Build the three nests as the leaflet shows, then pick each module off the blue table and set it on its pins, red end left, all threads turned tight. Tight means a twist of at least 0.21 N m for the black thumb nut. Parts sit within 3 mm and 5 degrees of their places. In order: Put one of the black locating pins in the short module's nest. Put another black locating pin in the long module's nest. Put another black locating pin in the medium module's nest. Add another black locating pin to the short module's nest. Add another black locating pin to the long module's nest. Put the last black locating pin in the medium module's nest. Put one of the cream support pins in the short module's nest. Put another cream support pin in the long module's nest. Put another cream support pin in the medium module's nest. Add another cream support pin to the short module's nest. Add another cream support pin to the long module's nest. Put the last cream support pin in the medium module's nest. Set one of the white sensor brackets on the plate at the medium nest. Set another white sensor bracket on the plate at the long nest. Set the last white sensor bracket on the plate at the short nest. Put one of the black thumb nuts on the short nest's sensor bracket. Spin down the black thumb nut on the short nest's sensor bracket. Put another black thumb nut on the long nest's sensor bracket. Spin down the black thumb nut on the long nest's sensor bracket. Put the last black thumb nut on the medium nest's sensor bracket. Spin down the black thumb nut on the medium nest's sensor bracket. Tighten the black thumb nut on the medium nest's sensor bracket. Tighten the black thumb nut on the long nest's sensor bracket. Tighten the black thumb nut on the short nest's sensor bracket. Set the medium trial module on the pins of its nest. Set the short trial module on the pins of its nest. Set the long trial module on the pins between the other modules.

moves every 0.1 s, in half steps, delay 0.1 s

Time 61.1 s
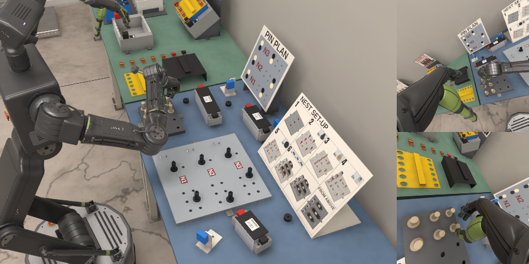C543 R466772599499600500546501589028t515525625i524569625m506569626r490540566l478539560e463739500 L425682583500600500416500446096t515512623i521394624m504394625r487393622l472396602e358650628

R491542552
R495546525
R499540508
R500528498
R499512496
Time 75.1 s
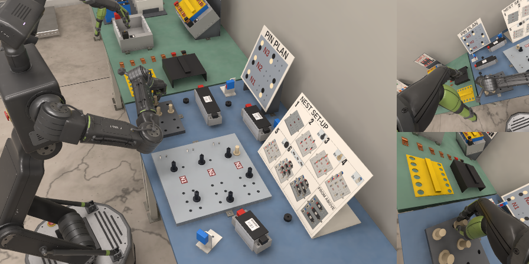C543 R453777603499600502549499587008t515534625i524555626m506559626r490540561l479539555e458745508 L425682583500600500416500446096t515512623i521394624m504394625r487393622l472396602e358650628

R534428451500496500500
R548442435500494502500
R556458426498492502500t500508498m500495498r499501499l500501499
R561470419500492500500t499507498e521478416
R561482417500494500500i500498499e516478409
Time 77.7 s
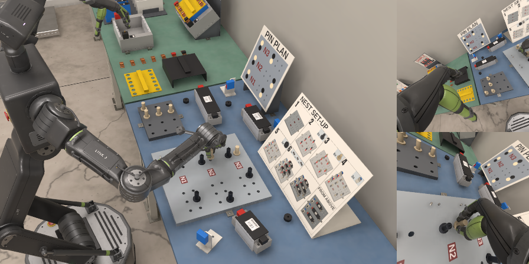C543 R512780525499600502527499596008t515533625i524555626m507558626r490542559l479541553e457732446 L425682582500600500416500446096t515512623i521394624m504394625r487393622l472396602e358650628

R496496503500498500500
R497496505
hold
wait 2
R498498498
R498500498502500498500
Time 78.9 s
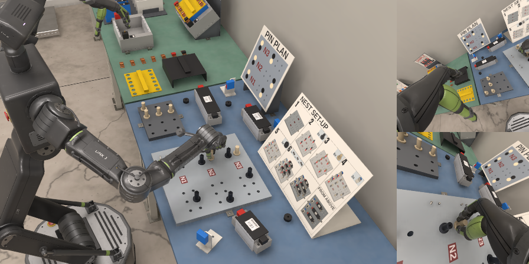C543 R513781525500600502526498597008t515533625i524555626m507558626r490542559l479541553e456733446 L425682582500600500416500446096t515512623i521394624m504394625r487393622l472396602e358650628

R498510500
R498508500
hold
R496500501
hold
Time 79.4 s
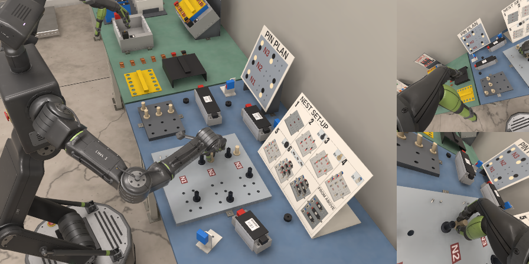C543 R513784525500600502526498597008t515533625i524555626m507558626r490542559l479541553e456734447 L425682582500600500416500446096t515512623i521394624m504394625r487393622l472396602e358650628

R498498500
hold
Rt500505499m499496499l500500501
Rt500502500i500499500m500499500l500500501
R498496500t500499500i500501500m500501500l500500499
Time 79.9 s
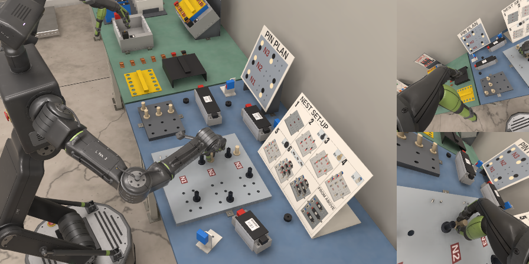C543 R512785525500600502526498597008t515533625i524555626m507558626r490542559l479541554e456734447 L425682582500600500416500446096t515512623i521394624m504394625r487393622l472396602e358650628

Rt500497500i500504500m500503500l500500499
Rt500495500i500506500m500505500
Rt500490499i500512499m500510499r500499503l501499502
Rt500495500i500510500m500507499r500498503l501498503
Rr500498504l500499502
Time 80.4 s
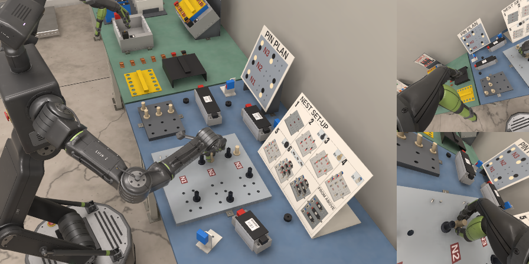C543 R513785525500600502526498597021t515527625i524561625m507565626r490542560l478541554e456734447 L425682582500600500416500446096t515512623i521394624m504394625r487393622l472396602e358650628

R496494503r500499503l500500502
R496480501t500501500l500500502
R496462503r500500502
R486448514l500500502e508478497
R470442528
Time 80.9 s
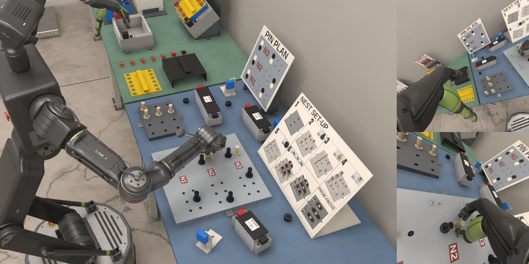C543 R512781525500600502526498597028t515525625i524568626m507568625r490540565l478539557e456733446 L425682582500600500416500446096t515512623i521394624m504394625r487393622l472396602e358650628

R450450547
R432460566l501500501
R424472577
R422480579
R422486577498500500500
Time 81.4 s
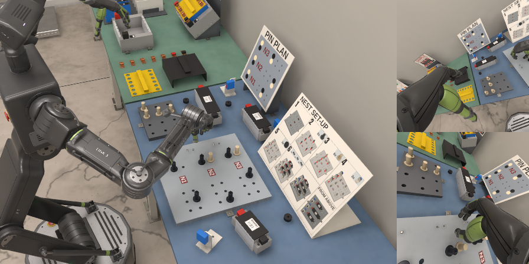C543 R498769539500600502526498597028t515525625i524568626m507568625r490540566l479539559e459731449 L425682582500600500416500446096t515512623i521394624m504394625r487393622l472396602e358650628

R420490578
R420494580
R420498580
R420500580
R420502580
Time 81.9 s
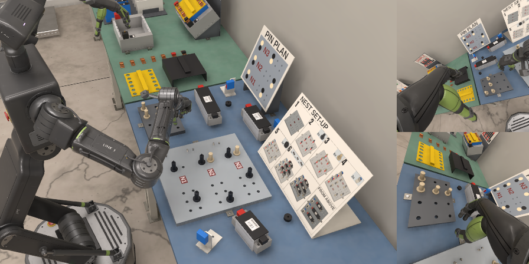C543 R477767561500600501526499596028t515525625i524568626m507568625r490540566l479539559e463736464 L425682582500600500416500446096t515512623i521394624m504394625r487393622l472396602e358650628

R420506578e505518580
R420508578e500516585
R418510580e492520590
R420516578
R425522573
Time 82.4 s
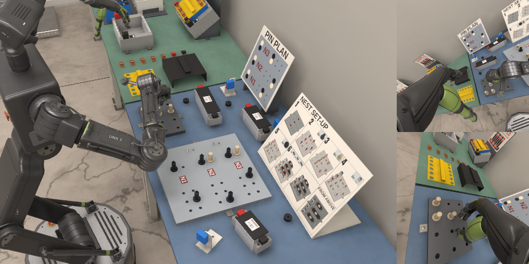C543 R456769583499600501526499596028t515525625i524568626m507568625r490540566l479539559e463742486 L425682583500600500416500446096t515512623i521394624m504394625r487393622l472396602e358650628

R431528568
R445536552
R462542533500500498500
R482542515
R494536503
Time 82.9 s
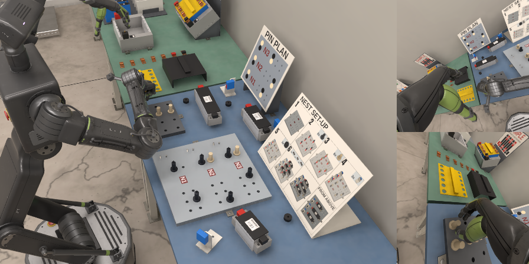C543 R440778599499600501527499596028t515525625i524568626m507569625r490540566l479539559e457749504 L425682583500600500416500446096t515512623i521394624m504394625r487393622l472396602e358650628

R500522498
hold
hold
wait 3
R499498496
hold
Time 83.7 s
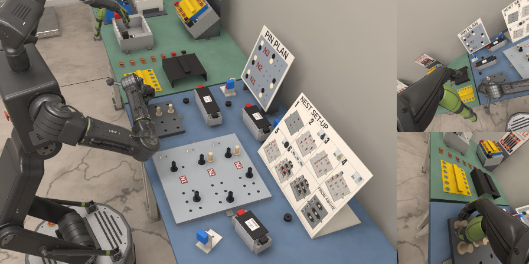C543 R439784600500600501527499596028t515525625i524568626m507569625r490540566l479539559e455751504 L425682583500600500416500446096t515512623i521394624m504394625r487393622l472396602e358650628

hold
R500498498
hold
Rt500506500i500494500m500495500
hold
R500496498t500506500i500494500m500495500
Rt500505500i500494500m500495500
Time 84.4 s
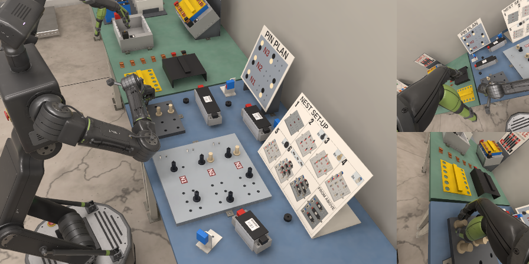C543 R439784599500600501527499596020t515530625i524564626m507565625r490540566l479539559e455751503 L425682583500600500416500446096t515512623i521394624m504394625r487393622l472396602e358650628

R500498498t500505500i500494500m500495500
Rt500505500i500494500m500495500
Rt500501500i500494500m500499500
Rt500504499i499498499m500498499
Rt500509497i499497498m499496498r500501498l500500498
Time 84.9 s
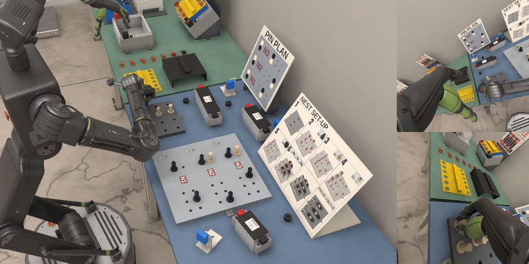C543 R440784599500600501527499596010t515534625i525557626m507560626r490540566l479539559e455751503 L425682583500600500416500446096t515512623i521394624m504394625r487393622l472396602e358650628

Rt501508498i499499499m500497499r500500497
R498496498i499498499r500500497l500500497
R498480498t500506498m500497499r500500497
R500460500i499497499l500500498
R500440500e516470514
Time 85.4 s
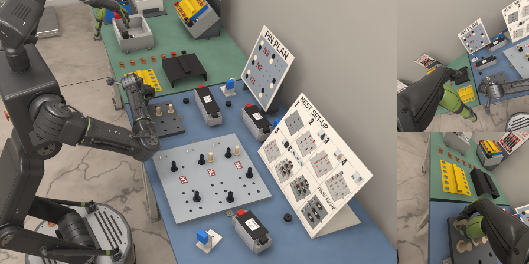C543 R440782599500600501527499596009t515535625i524557626m507560626r490540562l479540556e456750504 L425682583500600500416500446096t515512623i521394624m504394625r487393622l472396602e358650628

R499428496r500501498l500501499e520462513
R507434481
R517450463
R532466439500500502500
R545478417
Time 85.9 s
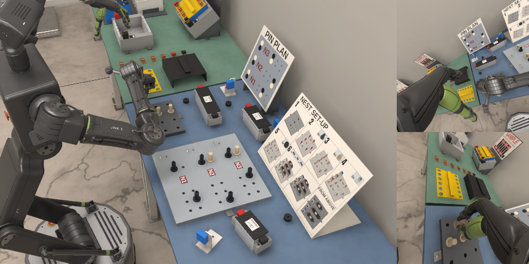C543 R442767595500600501527499596009t515535625i524557626m506560626r490541560l478541555e461743503 L425682583500600500416500446096t515512623i521394624m504394625r487393622l472396602e358650628

R552486406
R551492404i499496499m500496498r500501499l500500499
R550496406i500497499
R550500408
R552502408498500502500
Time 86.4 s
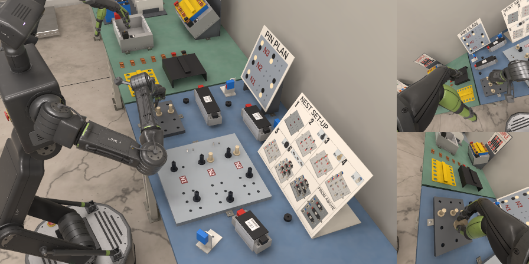C543 R455764571500600502526498596008t515535625i524557626m506560626r490542559l478541554e464740476 L425682582500600500416500446096t515512623i521394624m504394625r487393622l472396602e358650628

R552504408
R552506406
R550510406
R550512406
R552514408500500500500
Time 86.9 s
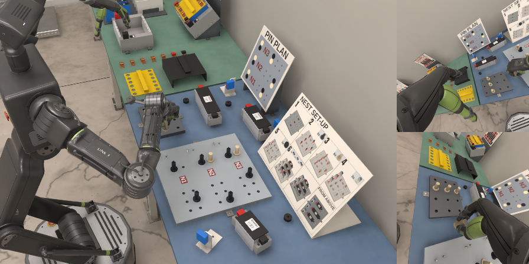C543 R470766545499600501526499597008t515535625i524556625m506560625r490542559l478541554e457732448 L425682582500600500416500446096t515512623i521394624m504394625r487393622l472396602e358650628

R552518408
R548524411
R544528421
R535534433
R520536457
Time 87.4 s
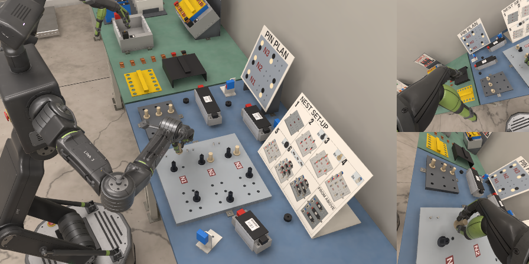C543 R484772521499600501526499597008t515535625i524556625m506560625r490542559l478541554e447721429 L425682582500600500416500446096t515512623i521394624m504394625r487393622l472396602e358650628

R509532481
R501518496
hold
hold
hold
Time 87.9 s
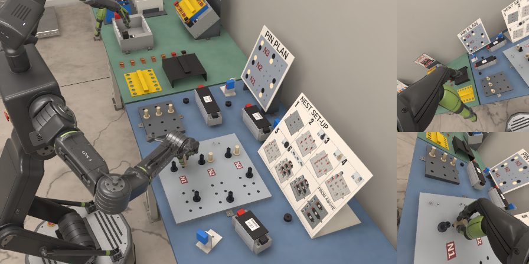C543 R487779515499600501526499597008t515535625i524556625m506560625r490542559l478541554e445720427 L425682583500600500416500446096t515512623i521394624m504394625r487393622l472396602e358650628

hold
hold
R496496503
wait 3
R494500501
R494504501t501506498r500500501
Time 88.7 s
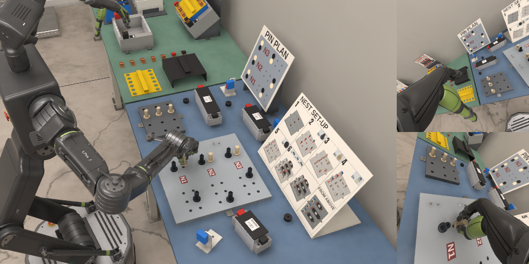C543 R487779515499600501526499597008t515535625i524556625m506560625r490542559l478541554e445720427 L425682582500600500416500446096t515512623i521394624m504394625r487393622l472396602e358650628

R496506501
R496508501
R496510501
R498512500
R498512500
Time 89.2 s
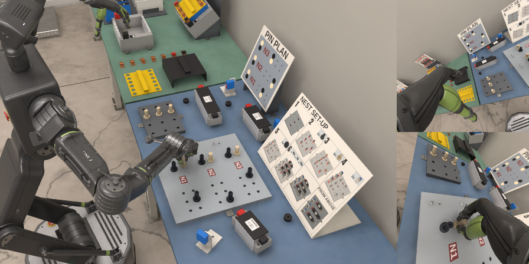C543 R486781515499600501526499597008t515535624i524556625m506560625r490542560l478541554e445720427 L425682582500600500416500446096t515512623i521394624m504394625r487393622l472396602e358650628

R496510501
R496508501500500498500
R498504500
hold
hold
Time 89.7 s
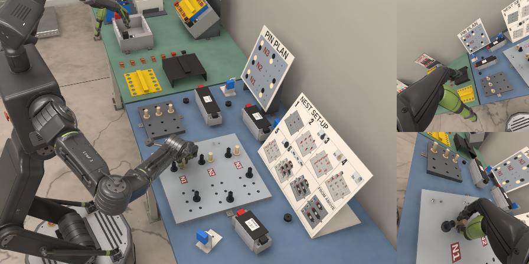C543 R486784515499600501526499597008t515535624i524556625m506559625r490542560l478541554e445721428 L425682582500600500416500446096t515512623i521394624m504394625r487393622l472396602e358650628

Rt500503499i499499499m500498499
R498496500t499500500i500499500m500499500
Rt500498500i500502500m500502500
Rt500496500i500504500m500505500
Rt500492500i500512500m500510500r500499502l500500501
Ri500510500m500507500r500498503l500500502
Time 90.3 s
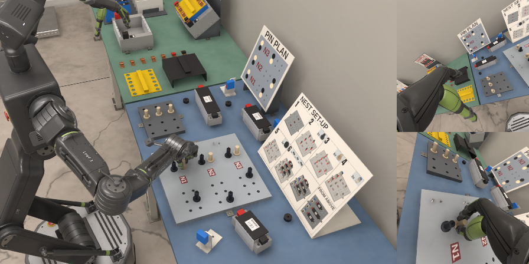C543 R487784515499600501526499597013t515532624i524558625m506562625r490542560l478541554e445721428 L425682582500600500416500446096t515512623i521394624m504394625r487393622l472396602e358650628

Rt500496500m500503500r500499504
R496496501r500499503l500500502
R496482501
R498466502r500500502l500500502
R496456515500508500500l501499503
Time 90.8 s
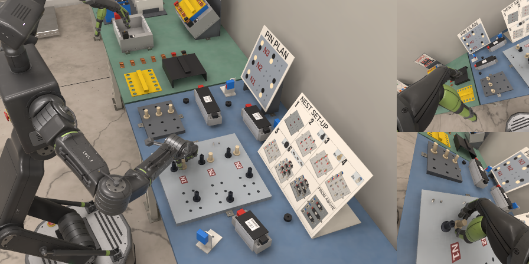C543 R486783515499600501526499597027t515526624i524568625m506568625r490540564l478540556e445721427 L425682582500600500416500446096t515512623i521394624m504394625r487393622l472396602e358650628

R491454534500516500500
R484460559500528500500
R479468582500540500500e535540550
R477476596500548500500e545556575
R478482602500552500500e548566596
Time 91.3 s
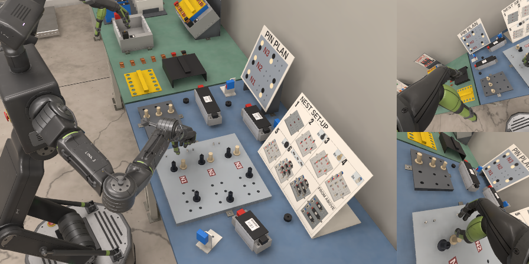C543 R484773527499600501545500589028t515526624i524568625m506568625r490540566l479539559e450725433 L425682582500600500416500446096t515512623i521394624m504394625r487393622l472396602e358650628

R478486600500552500500
R476490600500552498500
R476494600500554498500
R476496600498552498500
R474500603498552498500
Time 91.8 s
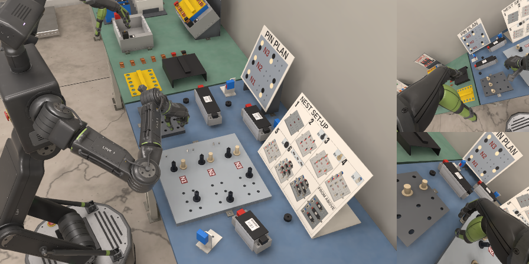C543 R479770554499600501582500557027t515526624i524568625m506568625r490540566l479539559e461742465 L425682583500600500416500446096t515512623i521394624m504394625r487393622l472396602e358650628

R474504603500552498500e493518652
R475508598500552500500e482506646
R477512596500552500500e471498639
R476518592500548498500e471480625
R479524582500542498500e474464607
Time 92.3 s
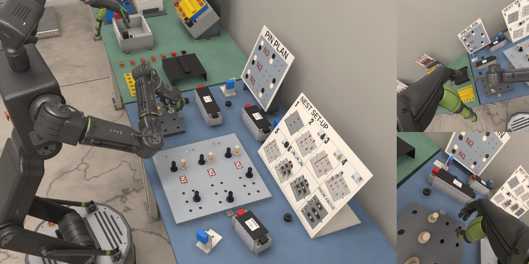C543 R473772582499600501599501510027t515526624i524568625m506568625r490540566l479539559e458746506 L425682583500600500416500446096t515512623i521394624m504394625r487393622l472396602e358650628

R488534556500532498500e474478572
R493542533502520498500
R496540513502508500500
R498532500
R499518496
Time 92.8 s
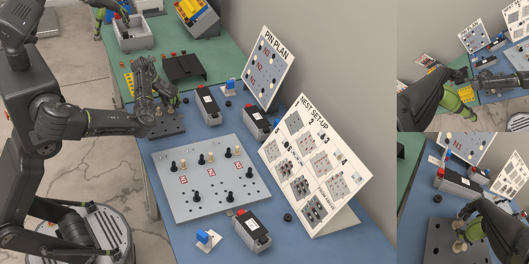C543 R469782596500600500599500484027t515526624i524568625m506568625r490540566l479539559e451743524 L425682583500600500416500446096t515512623i521394624m504394625r487393622l472396602e358650628

hold
hold
R500498498
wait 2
R499498496
R501498496
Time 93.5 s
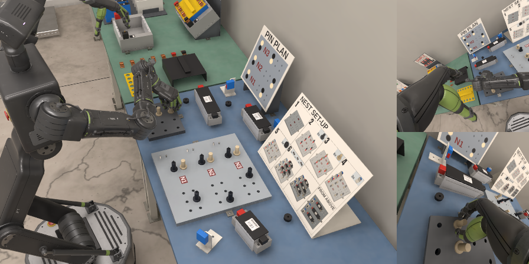C543 R469785596499600501599501485027t515526624i524568625m506568625r490540566l479539559e451744523 L425682583500600500416500446096t515512623i521394624m504394625r487393622l472396602e358650628

hold
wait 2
R498498498t500505500i500495500m500495500
hold
Rt500505500i500495500m500495500
R498498498t500505500i500495500m500495500
